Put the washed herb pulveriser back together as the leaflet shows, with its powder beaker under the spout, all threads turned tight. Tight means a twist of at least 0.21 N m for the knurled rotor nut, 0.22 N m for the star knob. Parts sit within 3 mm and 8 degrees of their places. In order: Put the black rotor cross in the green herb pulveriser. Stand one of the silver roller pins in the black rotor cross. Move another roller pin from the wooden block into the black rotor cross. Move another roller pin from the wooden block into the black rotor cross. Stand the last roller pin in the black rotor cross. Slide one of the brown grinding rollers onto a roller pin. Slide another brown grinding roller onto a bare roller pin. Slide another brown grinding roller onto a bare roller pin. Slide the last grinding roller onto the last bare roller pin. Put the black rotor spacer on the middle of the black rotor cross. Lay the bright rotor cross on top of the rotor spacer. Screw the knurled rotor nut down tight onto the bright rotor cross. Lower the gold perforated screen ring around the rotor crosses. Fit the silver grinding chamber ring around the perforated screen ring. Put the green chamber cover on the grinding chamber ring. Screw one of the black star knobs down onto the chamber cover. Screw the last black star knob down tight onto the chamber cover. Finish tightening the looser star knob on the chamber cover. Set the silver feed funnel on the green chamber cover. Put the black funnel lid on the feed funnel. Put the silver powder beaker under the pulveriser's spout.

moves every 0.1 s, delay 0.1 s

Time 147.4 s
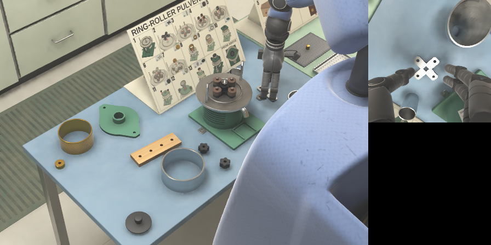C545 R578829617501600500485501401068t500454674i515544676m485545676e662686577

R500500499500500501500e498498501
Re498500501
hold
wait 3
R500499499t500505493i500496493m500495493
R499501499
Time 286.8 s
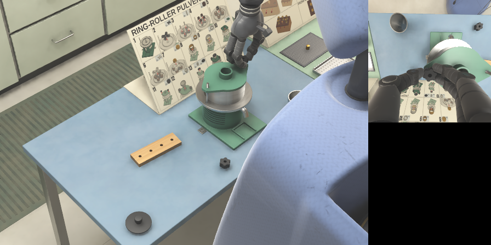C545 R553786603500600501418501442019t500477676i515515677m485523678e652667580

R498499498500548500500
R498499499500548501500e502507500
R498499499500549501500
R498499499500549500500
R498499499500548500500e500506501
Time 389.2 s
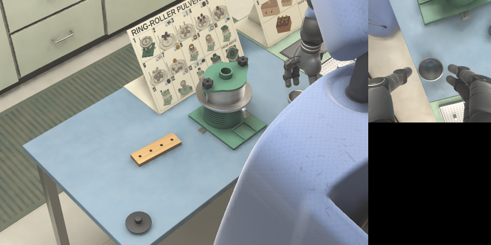C545 R601816598500600500463500593084t500446677i515553678m485553678e689678563

R499503499
R499504499
R499504499
R500504499
R500504498e499508500
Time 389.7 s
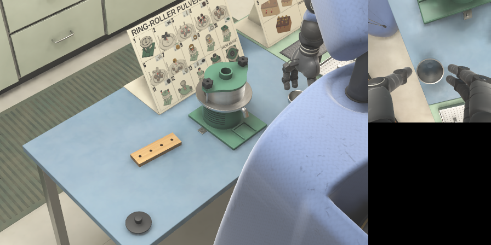C545 R601819598500600500462500592084t500446677i515553678m485553678e688679564

R499504498e501510499
R500504498e499510500
R500503499
R500502499
hold
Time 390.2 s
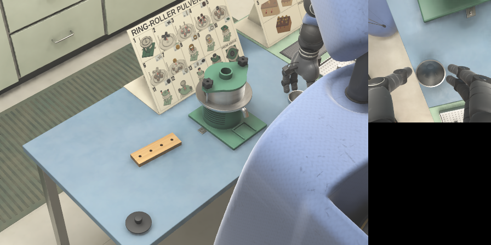C545 R601822598500600500462500592084t500446677i515553678m485553678e688683564

hold
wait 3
Rt500505500i500495500m500495500
hold
Rt500505500i500495500
Rt500505500i500495500m500495500
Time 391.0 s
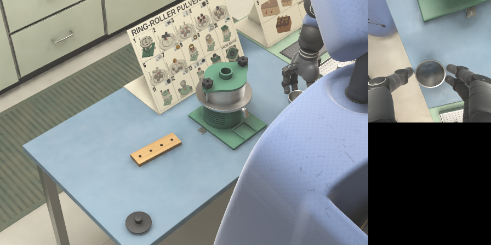C545 R601823598500600500462500592076t500450677i515549678m485549678e688683564

Rt500505500i500495500m500495500
Rt500505500i500495500m500495500
Rt500505500i500495500m500495500
Rt500500499i500495501m500500499
Rt500502499i500499500m500498499
Rt500506499i500497499m500495499
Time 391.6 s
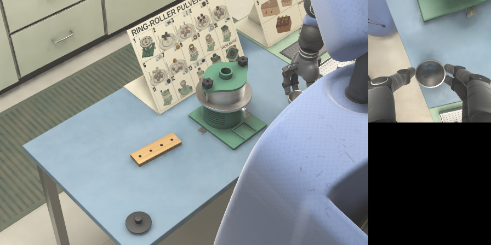C545 R601823598500600500462500592066t500455677i515543678m485545678e688683564

Rt500511499i500495499m500493499
Rt500511499i500493499m500492499
Ri500492499m500491499
hold
Rt500510498
hold
R499496499
R499493499
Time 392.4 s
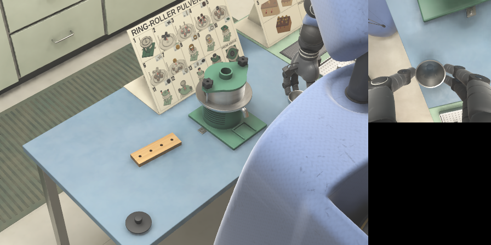C545 R601823598500600500462500592064t500457676i515542678m485544678e688683564

R497487498
R493479497
R486470496500499499500
R477464496500498499500
R469460495500497499500
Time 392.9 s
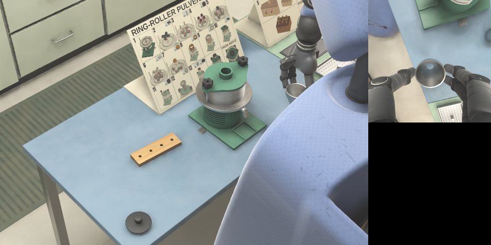C545 R596812597500600500461500592064t500457676i515542678m485544678e688681564

R464457494500496500500e478483512
R461455494500496500500
R460455494499496499500
R460455494499496499500
R459455494500497500500e469481513
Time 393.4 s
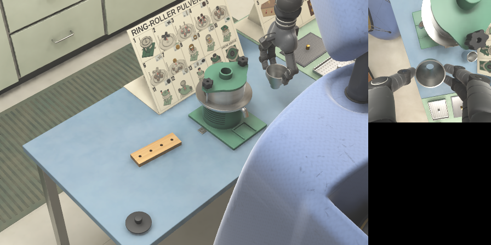C545 R578792595500600500455500589064t500457676i515542678m485544678e677672570

R459456493500497500500e468479512
R458456493500496500500e467478511
R456462493500496500500e462472510
R453469492499496500500e454461509
R455481492499497499500e453464508
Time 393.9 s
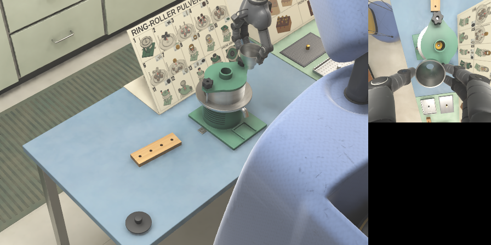C545 R556769592500600501449499586064t500457676i515542678m485544678e658659576

R461494494500498500500e460482507
R472506495
R486511497500499501500
R495509499
R499505498
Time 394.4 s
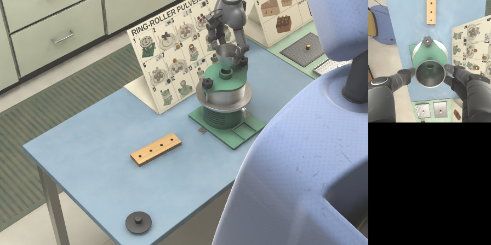C545 R538769590501600500446501584064t500457676i515542678m485544678e640650580

R499501497
hold
hold
hold
hold
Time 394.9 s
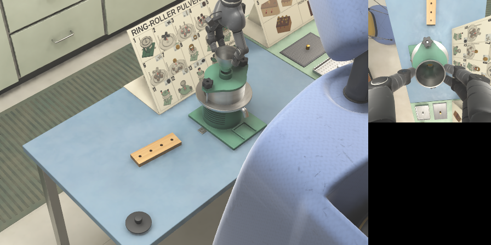C545 R537770590500600500446500584064t500457676i515542678m485544678e639651580

hold
R500499499
R501501499501500500500
R501503499
R500504498501500500500
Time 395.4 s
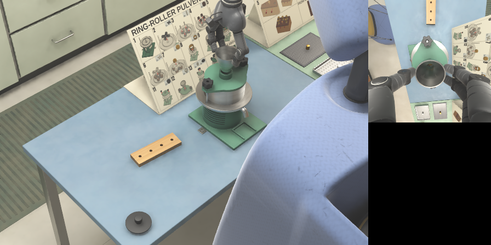C545 R538771590500600500446500584064t500457676i515542678m485544678e639651580

R500504498
R500503498
R500503499
R500504499
R500504498
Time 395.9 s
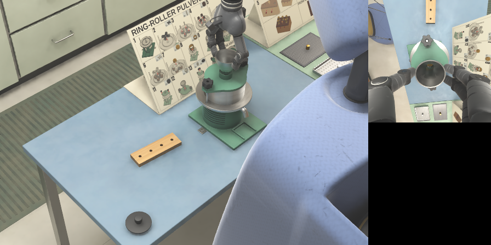C545 R538774590500600501446499584064t500457676i515542678m485544678e639653581

R500503498
R500503498
R499503498
R499502499
hold
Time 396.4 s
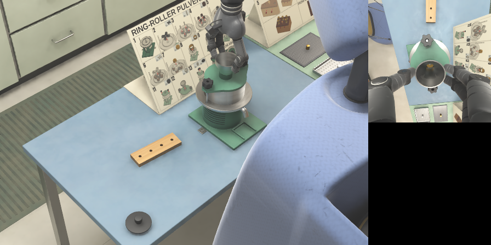C545 R538776590500600501446499584064t500457676i515542678m485544678e639655581

hold
R500500499t500508499i500494499m500494499
Rt500503500i500498500m500498500
Rt500499500i500501500m500501500
Rt500498500i500502500m500502500
R500500498t500497500i500504500m500504500
Rt500496500i500505500m500505500
Rt500495500i500505500
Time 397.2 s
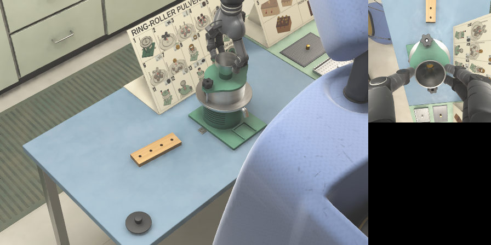C545 R538777590500600501446499584070t500453676i515545678m485546678e639655581

Rm500502500
hold
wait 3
R500498499
R500495498
R500491498
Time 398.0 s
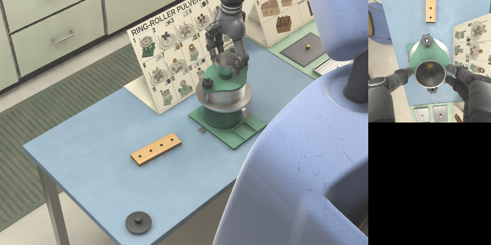C545 R538777590500600501446499584077t500449676i515549678m485549678e639655581

R500488498
R500487498
R499488499
R499492499499500500500
R499496499
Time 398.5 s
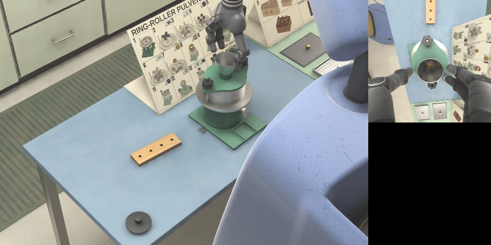C545 R538771590500600501446499584077t500449676i515549678m485549678e640653580

hold
R500498498
hold
hold
hold
R497493493t500509500i500492500m500492500
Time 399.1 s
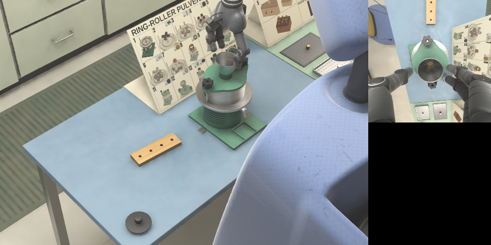C545 R538771590500600500446500584077t500449676i515549678m485549678e640653580

R493487487t500512500i500488500m500488500
R486487477500497499500t500512500i500488500m500488500e487492501
R480491467500494499500t500512500i500488500m500488500e477482500
R474497457500491500500t500512500i500488500m500488500e469478499
R471501451500490500500t500507500i500493500m500493500e466487501
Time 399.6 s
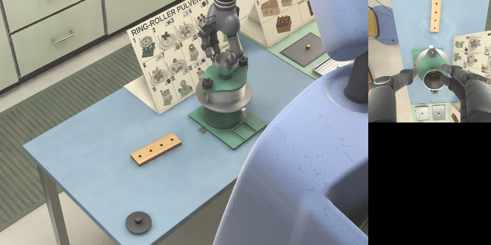C545 R531767579500600500441500581048t500464676i515535678m485535678e634647580

R471507449500489500500i500498500m500498500e462498503
R471514450499489500500t500503500i500498500m500498500e460505504
R472520452499489500500t500502500i500499500m500499500
R472524453499489501500t500505499i500496499m500496499
R473527453499489501500t500501500i500500501m500499500e457517502
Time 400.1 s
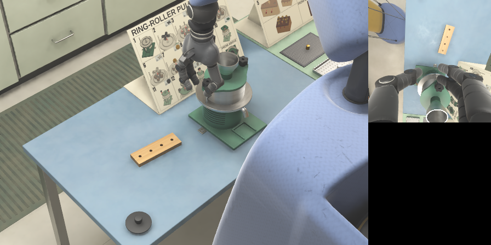C545 R515774553501600501425500567035t500471676i515529678m485529678e611645581

R474527455500490500500t500504499i500497499m500497499e455521501
R476525458500490500500t500500501i500498501m500498501e460528501
R478524461500491501500t500502500i500498500m500499500
R478523461500491501500t500499501m500499501
R476526458499490500500
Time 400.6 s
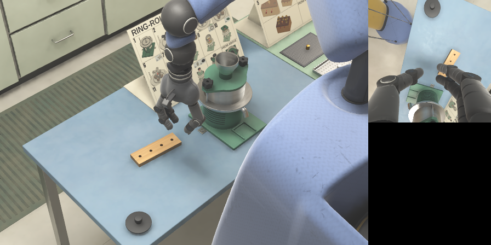C545 R503788532501600501415500553030t500474676i515526678m485526678e585656581

R474528455499489500500e452523490
R473528455500489501500t500499500e450521486
R474528455500489501500
R474528454500490501500
R475528455500490501500e455527480
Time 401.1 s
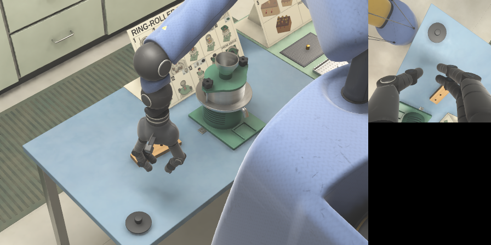C545 R487805506501600500406501533030t500473677i515526678m485526678e557669574

R475527457500490501500
R478526462500491500500
R482524470500492501500
R488521479500495501500e481517487
R494516487
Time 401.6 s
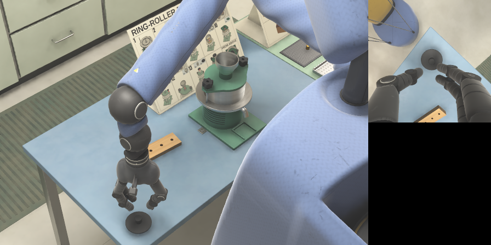C545 R476820487501600500401501517030t500473677i515526678m485526678e534683562

R497511493
R499506497
R500501499
R500500499
hold
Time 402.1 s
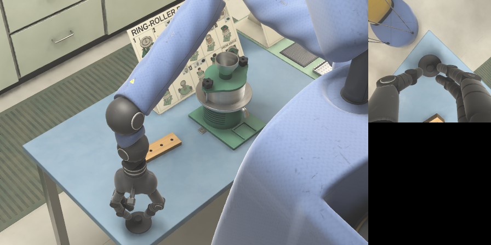C545 R474824485501600500401500516030t500473677i515526678m485526678e531687559

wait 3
R500500499
R501502498
R501504498
R501504498
R500504498
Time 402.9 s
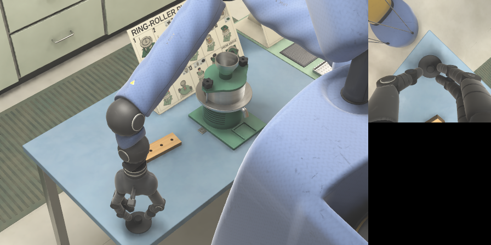C545 R475826485500600500401500516030t500473677i515526678m485526678e531688559

R500504498
R500504498
R500504499
R500504499
R500504499
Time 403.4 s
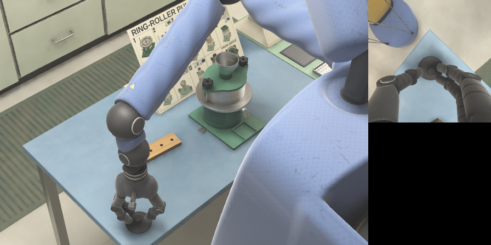C545 R475828484501600500401500516030t500473677i515526678m485526678e530690559

R500504499
R500505499
R500503498
R500501498
hold
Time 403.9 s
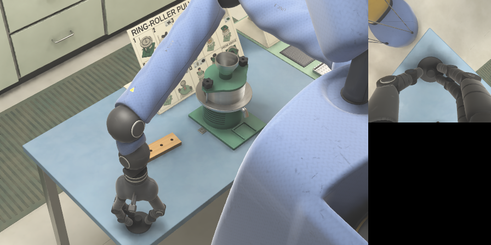C545 R475831484501600500401500516030t500473677i515526678m485526678e530692559

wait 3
Rt500505500i500495500m500494500
hold
Rt500505500i500495500m500494500
Rt500505500i500495500m500494500
Rt500505500i500495500m500494500
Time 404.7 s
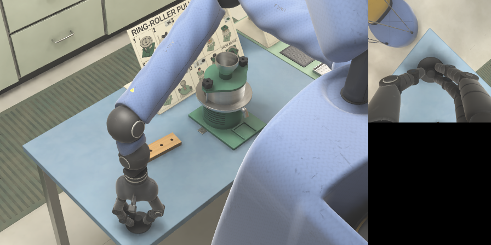C545 R475831484500600500401500516020t500478677i515521678m485520678e530692559

Rt500505500i500495500m500494500
Rt500502500i500495500m500494500
Rt500500499i500495500m500499499
Ri500498500
Rt500506498i500498499m500495498
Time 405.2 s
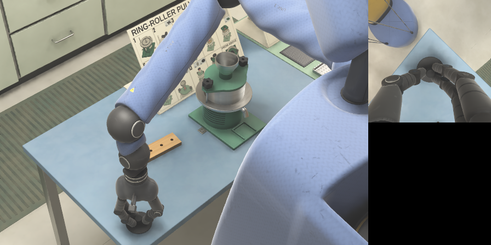C545 R475831484500600500401500516012t500480677i515515678m485515679e530692559

Rt500510497i500497498m500493498
hold
Ri500496498m500493498
Rt500507498i500495498
hold
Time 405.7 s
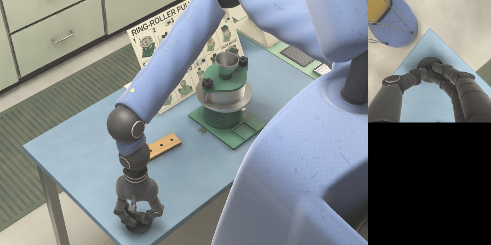C545 R475831484500600500401500516010t500483676i515515678m485515678e530692559

hold
R500497499
R500494499
R502487502e504489504
R505480507e510483509
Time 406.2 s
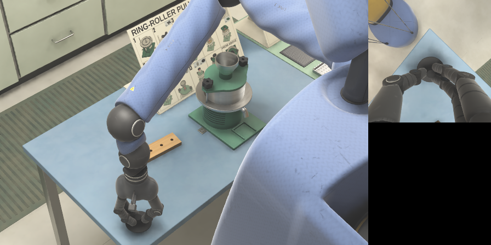C545 R475830484500600500401500516010t500483677i515515678m485515679e531692559

R509474515e518479514
R515471524500499500500e528474520
R519467533e536471524
R523466538e543469524
R525465541e549469524
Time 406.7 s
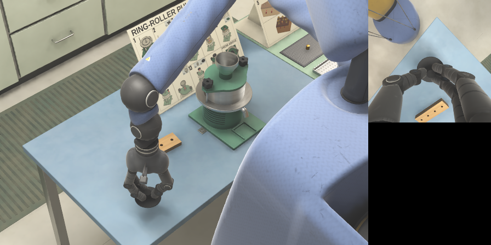C545 R483815497500600500401500515010t500483677i515515678m485515679e542679567

R525465542t500508497i500495498m500492497e550470521
R525465542500499499500t500509497i500494498m500491497e552470519
R525464541t500510496e551470515
R525465541e553472513
R525465541m500490496e553474510
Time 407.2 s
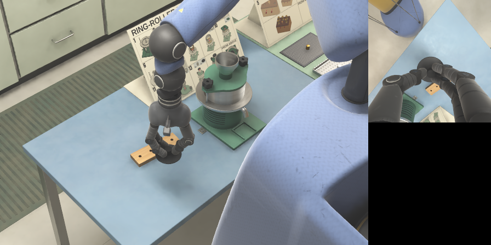C545 R497796521499600500401500514009t500483677i515515678m485515679e570661578

R525465542e554476508
R525465542e553476505
R525465542e552477502
R525465542500499499500e549478499
R525466542e549482498
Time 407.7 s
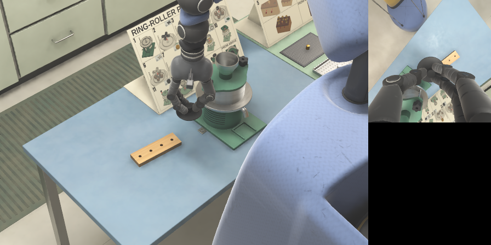C545 R511777545499600499401500514009t500483676i515515678m485515679e599647581

R525467543e547485497
R527472544e545489496
R528477546501500500500e542493495
R529485548e539497495
R529492548501499499500t500508497m500492497
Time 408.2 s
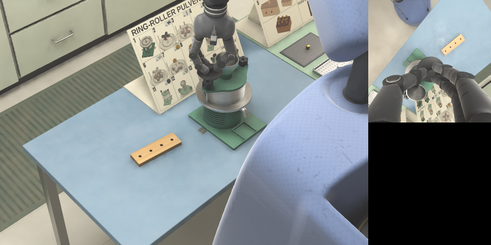C545 R526762570499600499401499513009t500483676i515515678m485515679e625639579

R525499543t500509497m500491497
R521504535t500509496
R515507525e513507500
R508510513e506506501
R504509504e502505501
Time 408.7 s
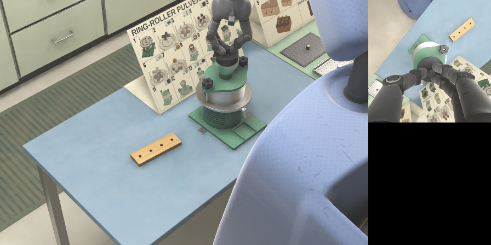C545 R538764590499600499401500513009t500483676i515515678m485515679e639642578

R501505500t500508497
R499501499t500506498i500496498m500492497
hold
hold
Ri500496499
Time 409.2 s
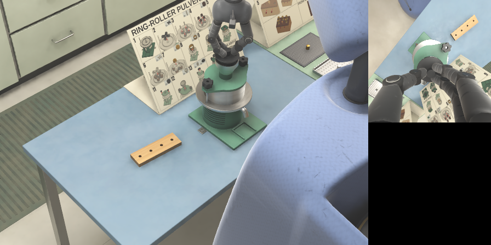C545 R538767591500600500401500513009t500483676i515515677m485515679e639643578

hold
hold
hold
hold
R500499498502500501500
R500501497504500501500
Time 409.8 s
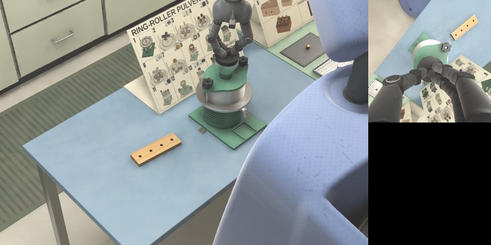C545 R538767591500600500401500513009t500483676i515515678m485515679e639643578

R500502497503500501500
R500503498
R500503498
R500503498
R500503498
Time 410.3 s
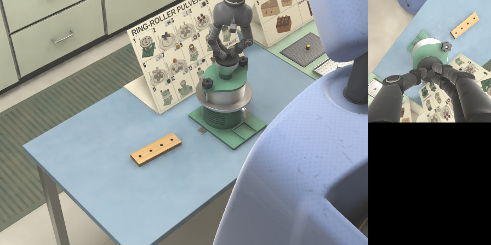C545 R538769590499600503401498513009t500483676i515515678m485515679e640644578

R500502499
R500501499
hold
hold
Rt500506498m500494498
Rt500502499i500499499m500498499
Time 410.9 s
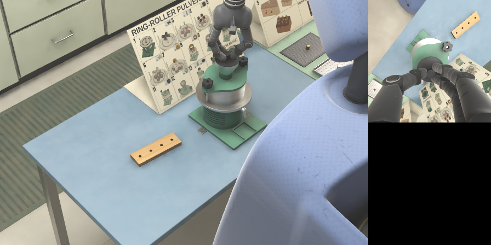C545 R539770591498600503401498513011t500482677i515515678m485516679e640645579

Rt500499500i500501500m500501500
Rt500498500i500502500m500502500
Rt500497500i500504500m500503500
Rt500496500i500505500m500505500
Rt500488500i500514500m500515499
R499498498t500481500i500519500m500520499
Rt500477499i500519500m500520499
Rt500485500m500512500
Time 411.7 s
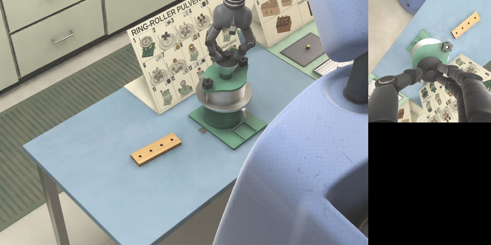C545 R538771590499600503401498513043t500466677i515531678m485532678e640645579

Rt500495500
hold
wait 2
R500497498
R500493498
R500488499
